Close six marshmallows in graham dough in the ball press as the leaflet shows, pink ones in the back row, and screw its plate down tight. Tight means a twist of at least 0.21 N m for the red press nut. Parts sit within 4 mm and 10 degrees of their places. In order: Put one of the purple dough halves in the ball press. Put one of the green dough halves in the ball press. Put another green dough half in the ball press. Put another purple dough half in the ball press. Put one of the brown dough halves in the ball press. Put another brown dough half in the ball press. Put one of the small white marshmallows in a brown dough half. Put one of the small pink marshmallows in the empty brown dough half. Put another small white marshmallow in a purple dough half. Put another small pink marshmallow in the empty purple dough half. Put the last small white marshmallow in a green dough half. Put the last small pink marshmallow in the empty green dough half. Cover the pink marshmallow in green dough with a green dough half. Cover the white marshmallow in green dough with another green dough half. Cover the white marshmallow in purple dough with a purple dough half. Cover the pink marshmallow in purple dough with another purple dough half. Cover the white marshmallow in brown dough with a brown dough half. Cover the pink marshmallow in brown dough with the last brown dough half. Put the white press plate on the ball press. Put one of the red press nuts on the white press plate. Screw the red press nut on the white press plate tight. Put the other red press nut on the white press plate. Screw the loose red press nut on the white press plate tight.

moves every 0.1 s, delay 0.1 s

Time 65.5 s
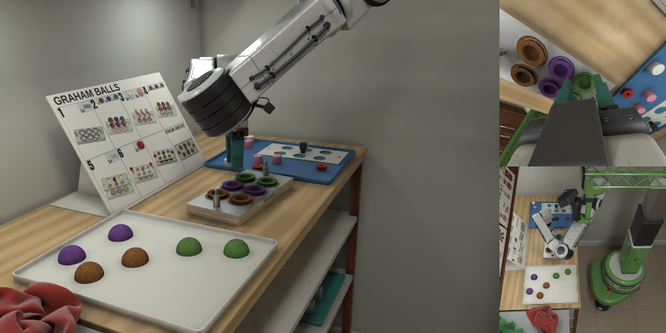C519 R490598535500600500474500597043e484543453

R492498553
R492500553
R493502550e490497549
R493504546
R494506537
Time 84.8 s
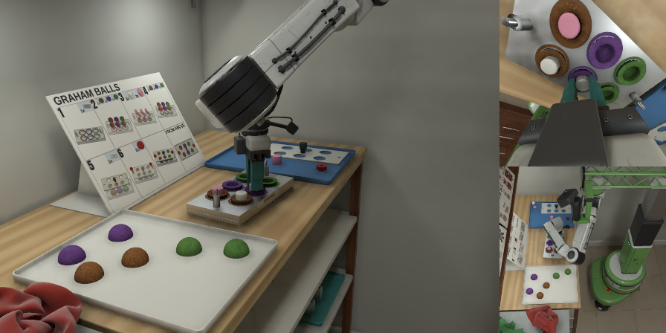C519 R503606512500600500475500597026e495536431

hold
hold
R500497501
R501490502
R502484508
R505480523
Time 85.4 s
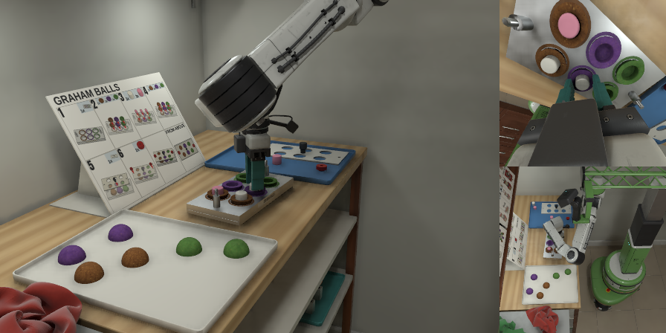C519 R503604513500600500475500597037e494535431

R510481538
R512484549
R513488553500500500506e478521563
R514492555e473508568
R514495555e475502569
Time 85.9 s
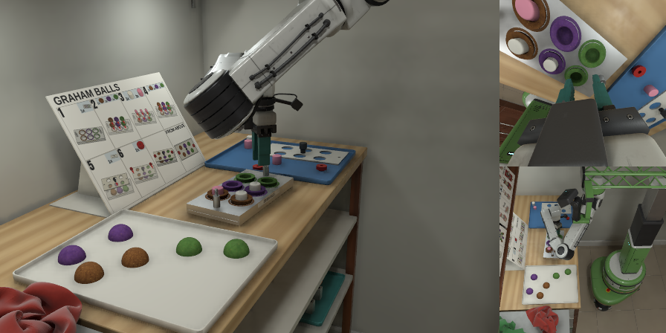C519 R508595533500600500475500597037e485544453

R513497555e478495569
R513499556e485495567
R513501556e496499563
R513505555e504504558
R512509551e508505551
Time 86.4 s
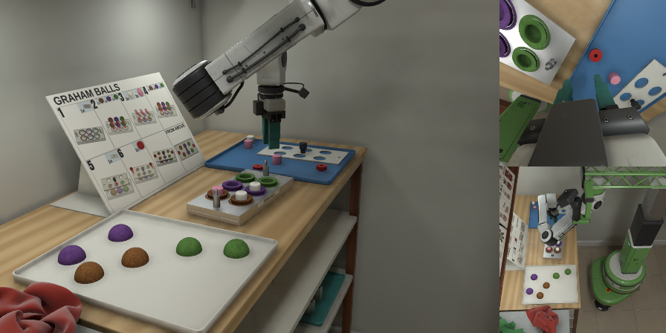C519 R515594562500600499475501597043e476543490

R510513543e510505541
R506515529
R503514515
R500509505
R499504501
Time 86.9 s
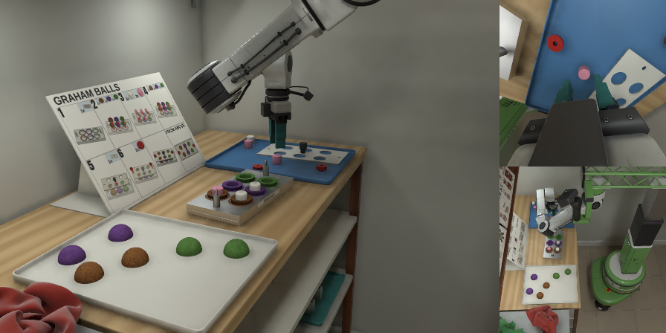C519 R521601581500600499475501597043e481546508

hold
hold
hold
R500507500
R499514500
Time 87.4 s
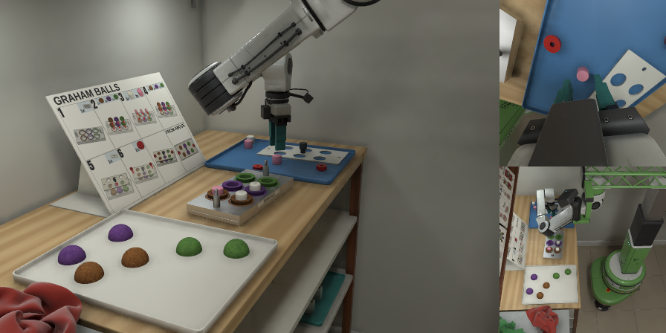C519 R520602581500600500475500597043e481546508

R499519500
R500519500500500500479
R501513500
R500505500
hold
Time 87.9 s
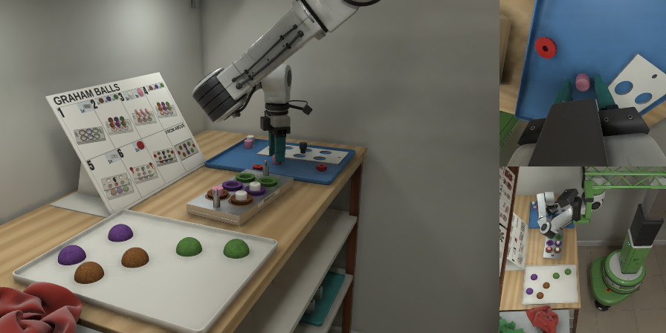C519 R520610581500600500475500597039e484549507

hold
hold
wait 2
R499493498e496495500
R498485495e493492498
R492478484e489491485
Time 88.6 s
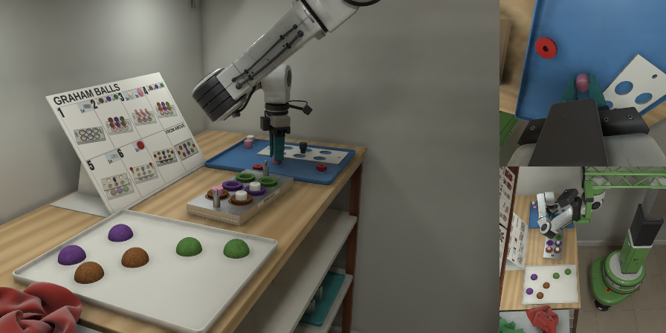C519 R520609581500600500475500597025e483549507

R486476471e487491471
R480479459e487490457
R477484453e489489449
R475488450e492488444
R474492448e496486441
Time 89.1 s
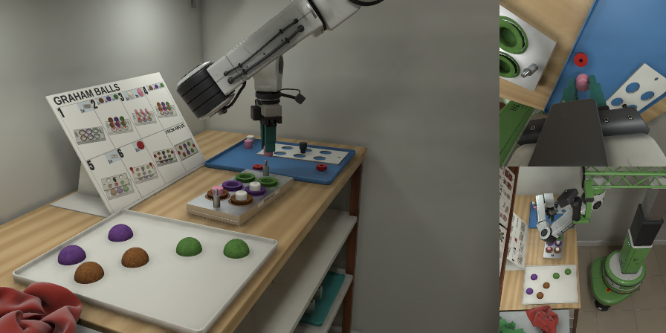C519 R512599565500600501475500597025e477544490

R475495448e500485440
R475498448e505483440
R475501448e509482440
R475504449e514482442
R476510452e517484448
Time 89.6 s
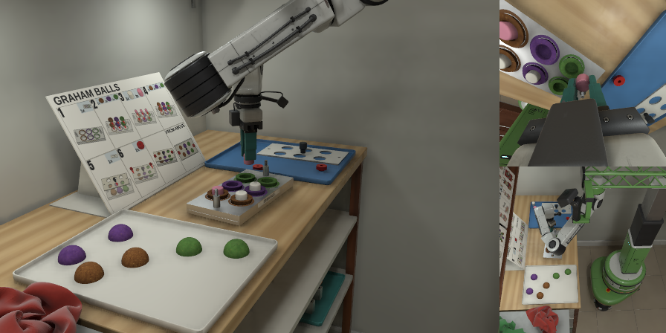C519 R498596538500600500475500597025e477535457

R479515458e518487457
R487518473
R494518488
R498513497
R500507499
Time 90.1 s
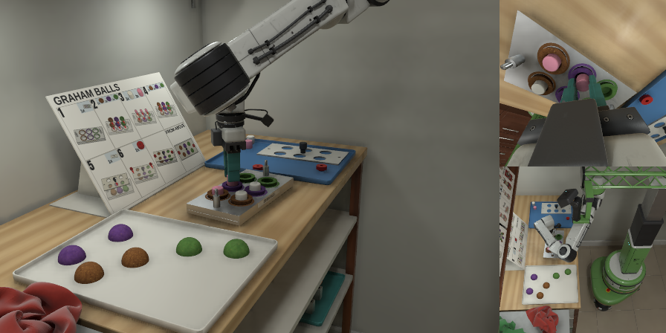C519 R489604521500600500475500597025e485531439

hold
hold
R500500501500500500512
hold
hold
R500500500
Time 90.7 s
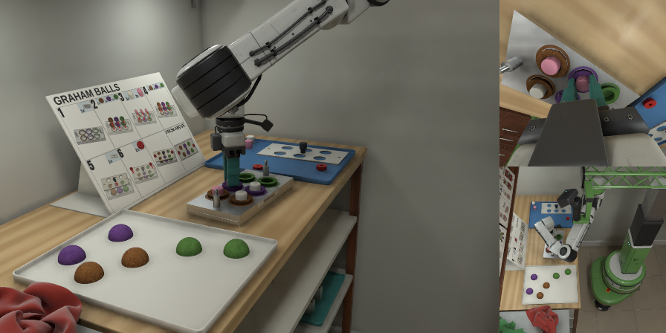C519 R489606520500600500475500597025e485532439

hold
hold
R500499500
R500492500
R500485503
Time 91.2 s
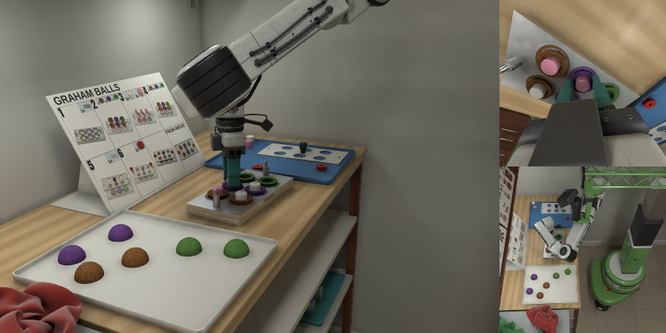C519 R489606520500600500475500597037e485532439

R502483516
R503485532
R504488546e478508547
R505491553500500500506e478509555
R506494555e482509558
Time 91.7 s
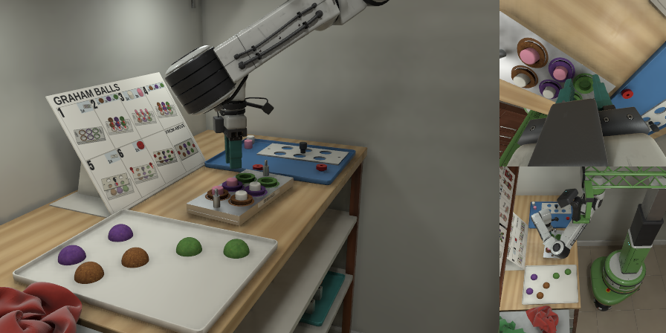C519 R490598535500600500475500597037e479533451

R506496555e486508558
R505497556e490506558
R505497556e493504558
R506497555e497502557
R505498555e500499556
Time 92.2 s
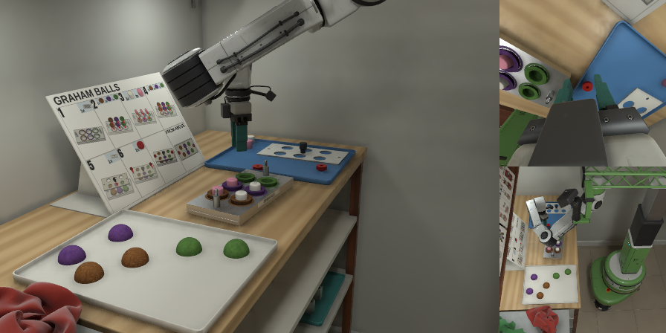C519 R493596565501600499475501597043e472537482

R505499556e502497555
R505500556e505496554
R505500555e508494553
R504500555e512492553
R504500556501500501500e515491552
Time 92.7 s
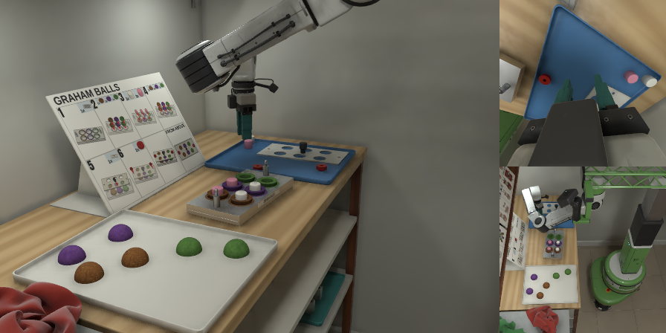C519 R497596594501600499475501597043e475535512

R504501556e518489552
R504502556e522488552
R504503555e527487551
R504505552e531487549
R503506548
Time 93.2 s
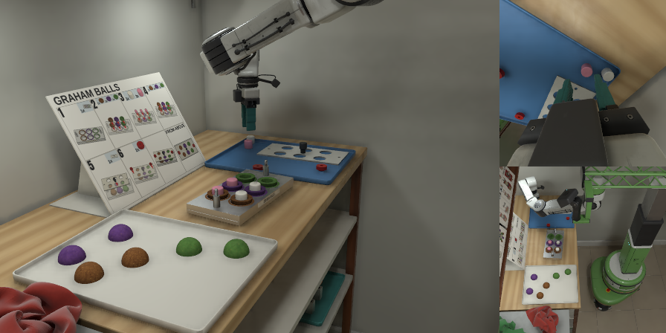C519 R500597623501600499475501597043e486529540

R501508536
R500509522
R498506510
R498503504
hold
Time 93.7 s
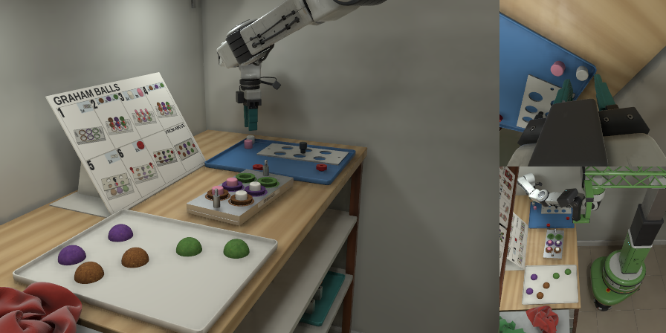C519 R502601637500600499475501597043e500525556

hold
hold
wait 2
R500507498
R500515497
R500520498
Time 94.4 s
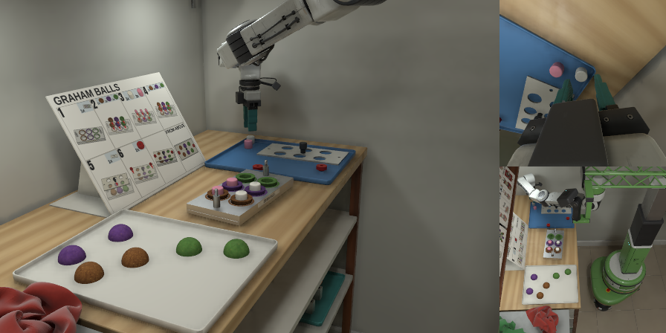C519 R501602637500600500475500597043e501526556

R500519499500500500479
R501513500
hold
R500500500
hold
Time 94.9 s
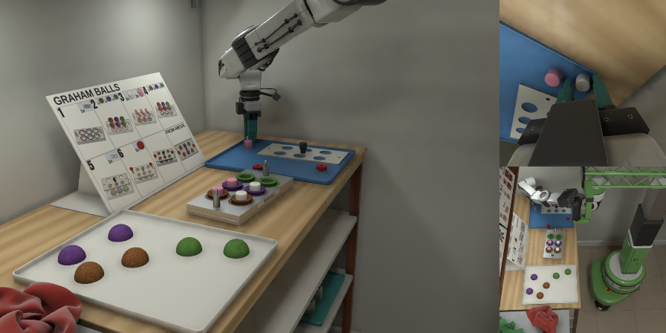C519 R501610636500600500475500597034e504528557

hold
hold
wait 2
R500492499
R501483496
R501473485
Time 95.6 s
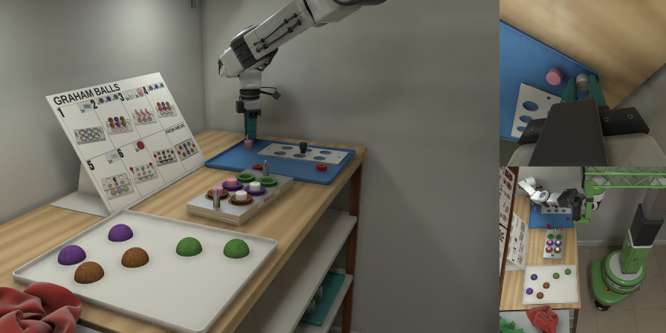C519 R501608636500600500475500597025e503528556

R503468472e464499468
R504469459e460501459
R505474451e464504454
R506479445e470507452
R506482443e475508452
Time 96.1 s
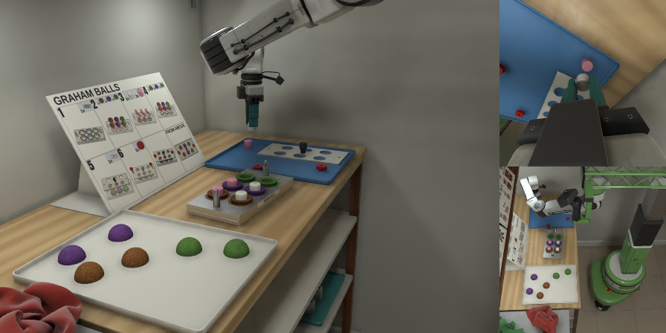C519 R503593617499600501475499597025e485529539

R506486443e479508452
R506489442e483508452
R507492442e486508451
R507494441e490508451
R506495441e493507450
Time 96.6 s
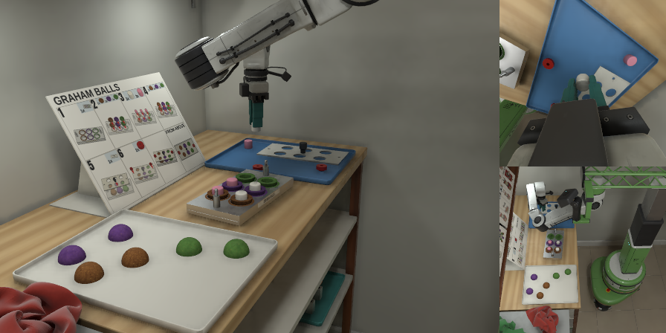C519 R505587587499600501475499597025e474533513

R506497441e496506448
R507500442e499506447
R507502441e502504446
R506504441e505502443
R506507442e509500441
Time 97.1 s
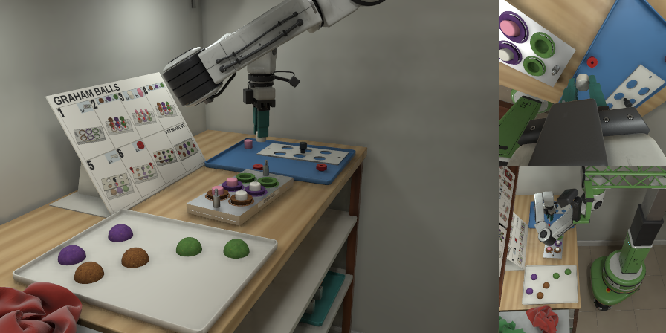C519 R508587556499600501475499597025e472536485

R506512443e513498440
R506518446e516497441
R505527455e518498449
R503534466e518500462
R502532481e513503479
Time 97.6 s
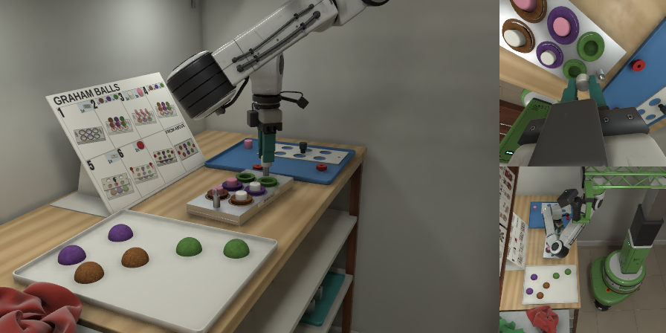C519 R510597529500600500475499597025e479536454

R501524493
R501514499
R500507500
hold
hold
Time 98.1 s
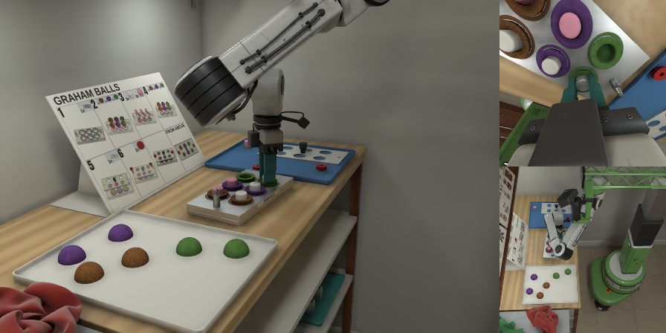C519 R511606526500600500475500597025e483537448

R500500500500500500512
hold
hold
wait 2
R500500501
R500499501
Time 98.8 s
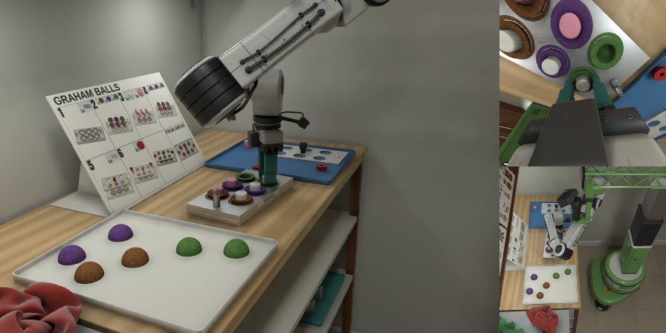C519 R511606526500600500475500597037e483537448

R500493500
R500485501
R499477509
R498473520
R496477535e484503539
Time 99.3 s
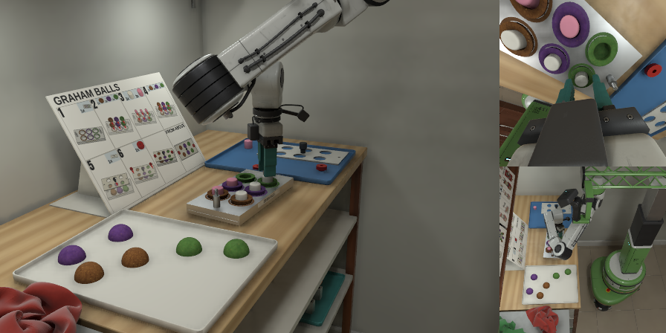C519 R510600527500600500475500597037e481537450

R494485547500500500506e483506552
R493491553e486506557
R493494554e490505556
R493496554e493502554
R493498555e496501553
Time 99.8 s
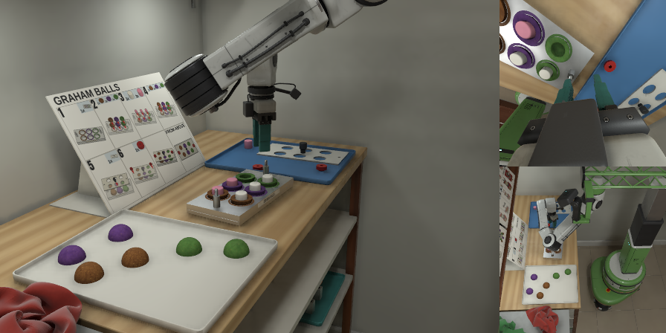C519 R507592551500600500475500597043e474539476

R493499554e498498551
R493500554e500495550
R492500554
R492502555
R492503554
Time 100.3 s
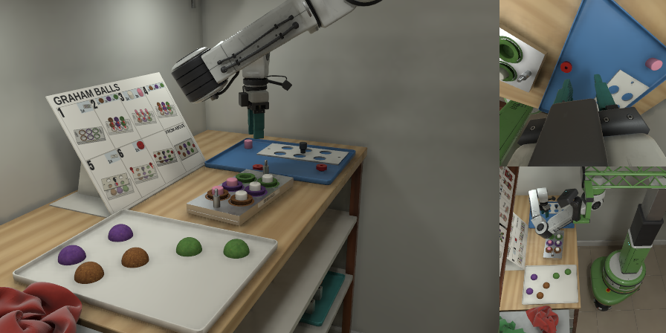C519 R504592580500600499475501597043e474537503

R492504554e509489547
R492506554e512488547
R492508554e516489546
R492510550e519491543
R492512544e520492539
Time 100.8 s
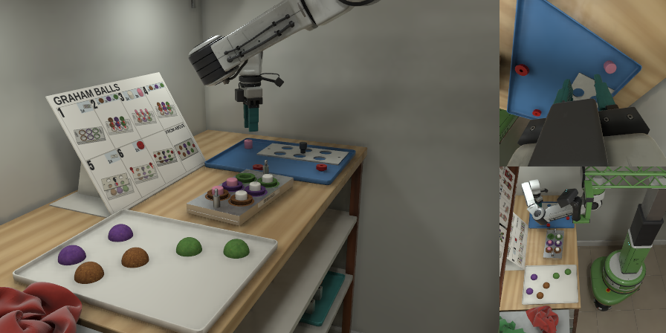C519 R501595609501600499475501597043e481533529

R494514532
R496514518
R497510507
R498505502
R498502500
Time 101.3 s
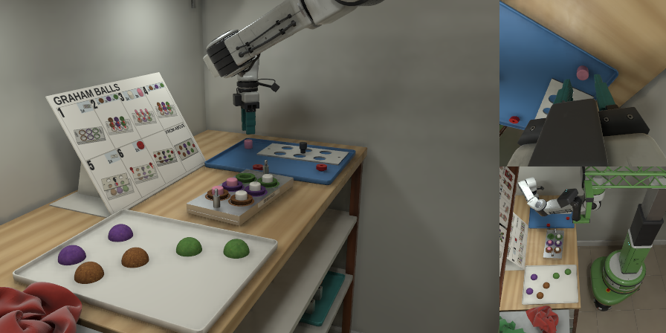C519 R500601623500600500475501597043e489531542

R499501500
hold
hold
hold
R500507499
R500514499
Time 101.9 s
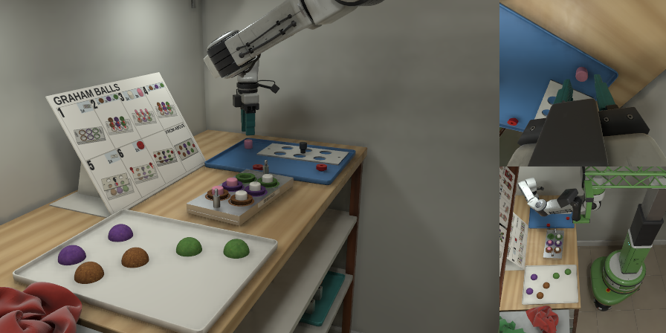C519 R499602623500600500475500597043e489531542

R500519499
R500519499500500500479
R501513499
R501505500
hold
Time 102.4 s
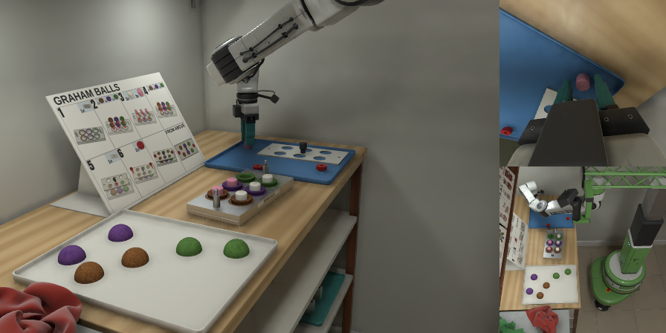C519 R499610623500600500475500597041e492535542

hold
hold
hold
hold
R500494498
R500489493
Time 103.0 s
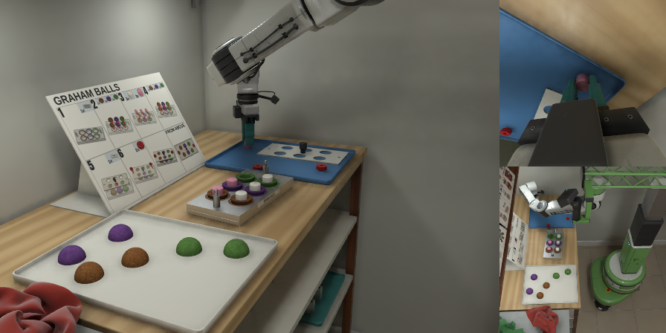C519 R499610623500600500475500597025e492535542

R499486480e483499480
R499486467e478502468
R499487455e477506457
R500488449e479508452
R500490446e482509450
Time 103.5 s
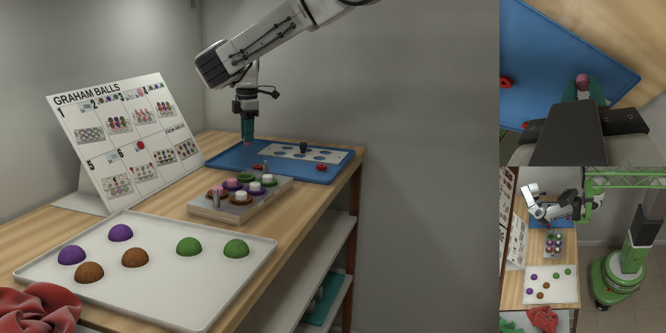C519 R499603607500600501475499597025e483536529

R500491445e485508450
R500493445e488506449
R499494445e492505449
R499495445e495504448
R500496445e497502448
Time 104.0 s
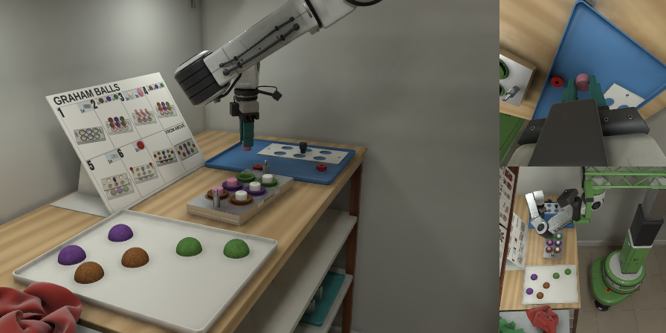C519 R498599579500600501475499597025e475540502

R500497445e500500447
R499498445e503498446
R499500445e506497445
R499502446e509495445
R499506449e512494448
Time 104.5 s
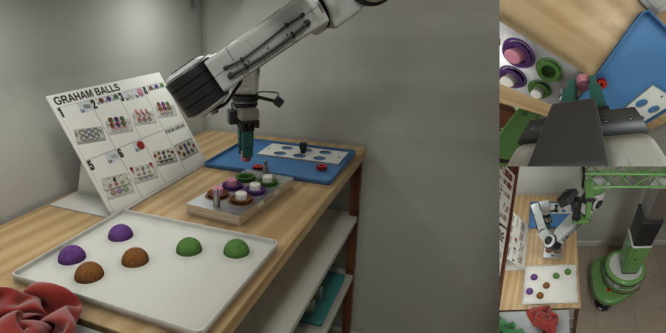C519 R497598550500600501475499597025e475539473

R500511455e514494454
R500515471
R500516487
R500512497
R500506500
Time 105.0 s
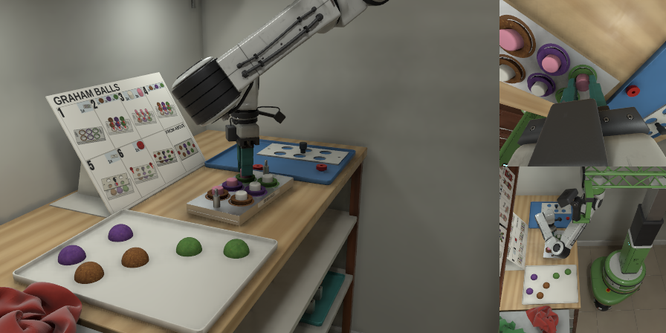C519 R497605534500600500475500597025e481538453

R500502500
hold
hold
R500500500500500500514
R500500500500500500512
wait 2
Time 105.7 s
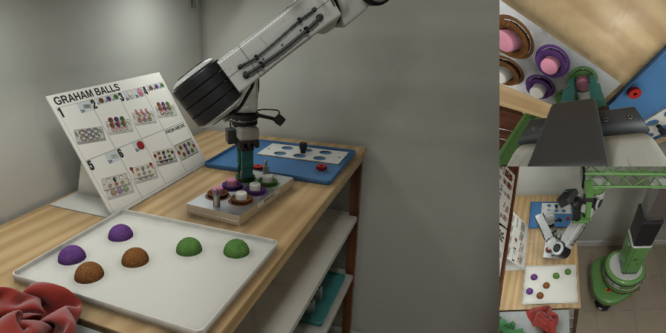C519 R497606534500600500475500597025e482539453

hold
hold
R500496499
R500490498
R497485491
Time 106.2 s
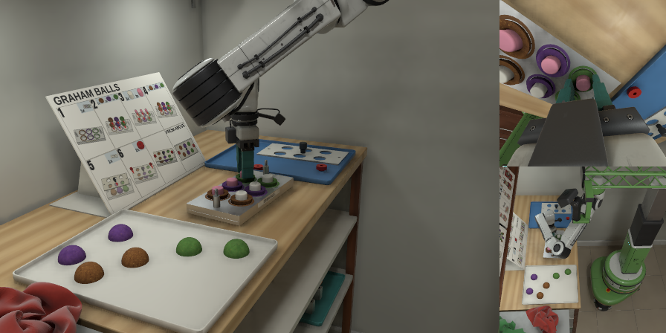C519 R497605534500600500475500597037e481539453

R493482479
R489483465e507477464
R486486456
R485489452500500500527
R485492450
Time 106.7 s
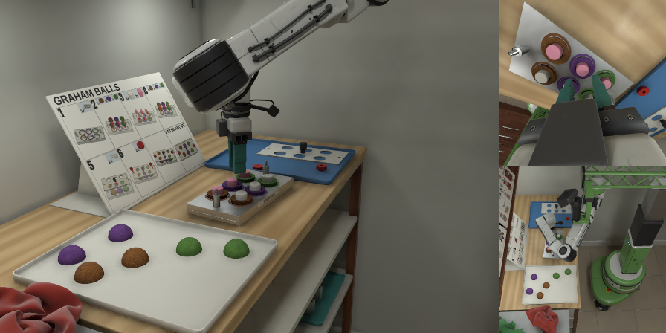C519 R491597518500600500475500597037e484530439

R485494450e528472456
R485496450e529471461
R484497450
R484498450
R485500450
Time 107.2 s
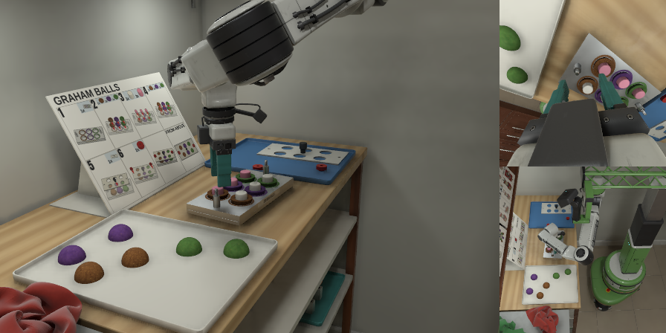C519 R483594492500600500475500597063e499515416

R485501450
R484502450e530482481
R484504450e526483485
R485507452e523489489
R487510456e520495492
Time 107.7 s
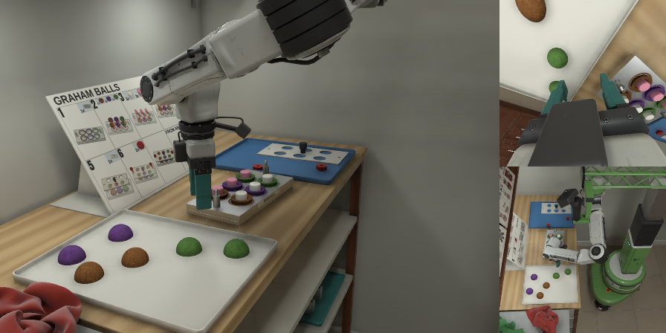C519 R474596465500600500475500597064e516505403

R489512466
R493514478
R497512490
R499507497
hold
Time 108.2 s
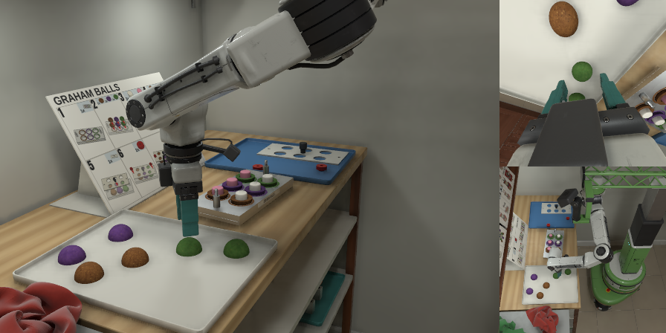C519 R470602452500600500475500597064e523506401

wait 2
R500500500
R500501500
R500504500
R501509500
R501517500
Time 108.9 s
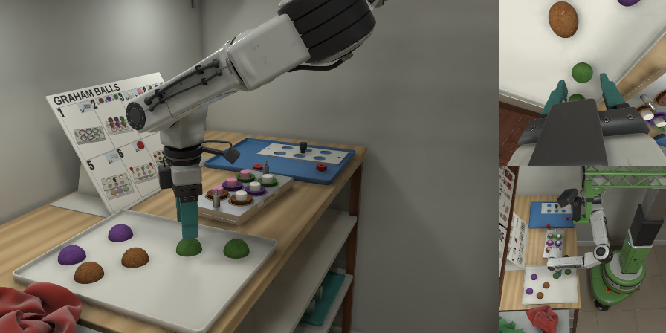C519 R470603452500600500475500597064e523507401

R500522500
R500520500
R500515499500500500480
R500508500
R500503500
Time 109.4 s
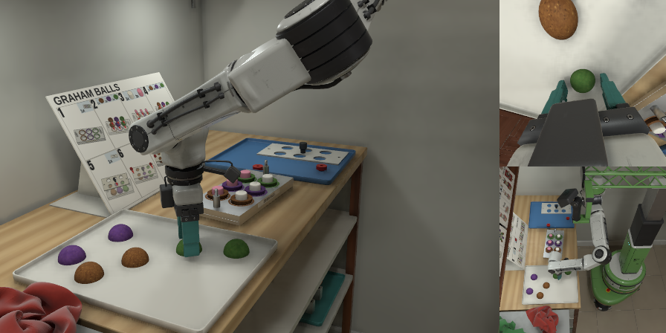C519 R470613452500600500475500597064e522513403

hold
R500500500
hold
hold
hold
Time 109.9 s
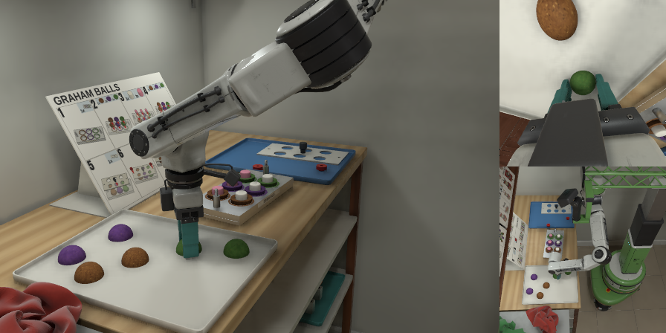C519 R470614452500600500475500597049e522514403

hold
R500492501
R501484504e497489498
R505476514e494484498
R509471527
R512471538
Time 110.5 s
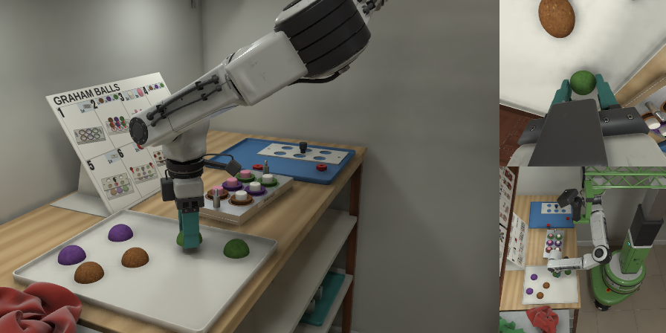C519 R470608455500600500475500597048e521510402

R514475546
R516480550
R517484552e469508517
R517488553e465511521
R516490553e463515526
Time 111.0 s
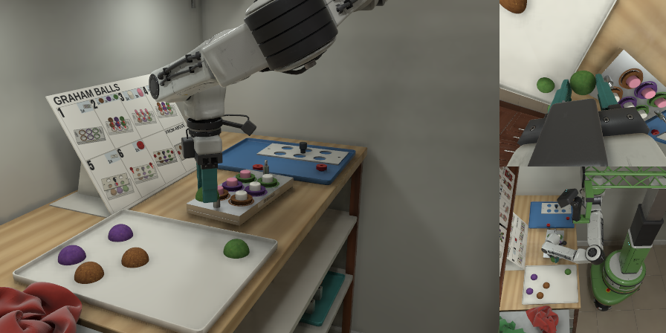C519 R478595479500600500475500597048e510510407

R517492553e462519532
R517495553
R517498554
R518501554500500500500
R517505554e468527552
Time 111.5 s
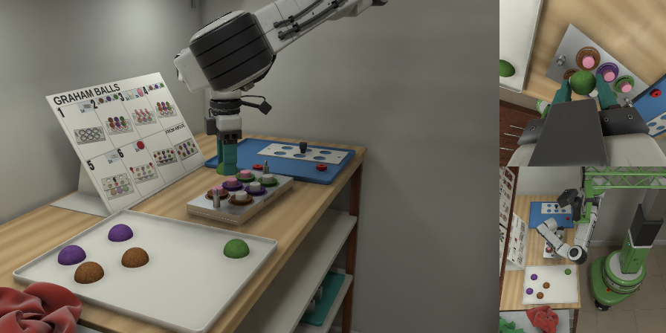C519 R488592507500600500475500597048e491520425

R516509552e473526554
R515517546e482526549
R513524537e492525540
R507525522e500519524
R503521509e503511509
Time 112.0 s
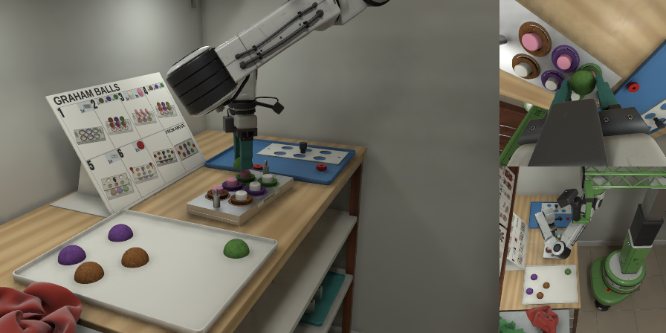C519 R496599532500600499474501597048e480534451

R500514502
R500507500
hold
hold
R500500500
